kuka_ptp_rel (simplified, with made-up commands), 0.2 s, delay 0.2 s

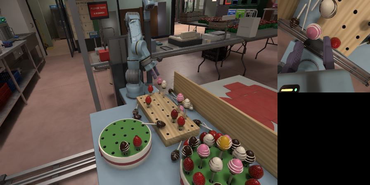R joints 30 -14 20 133 24 56 86, 374 43 171, 37 33 -87, 71 -70 3, 44. Torso joints 350. Base. Camera 1153 -314 556, -83 26 -50, 34 94 -7

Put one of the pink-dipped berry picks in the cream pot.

PTP_REL {A1 -0.43, A2 1.76, A3 1.34, A4 1.12, A5 1.76, A6 -3.52, A7 0.87}
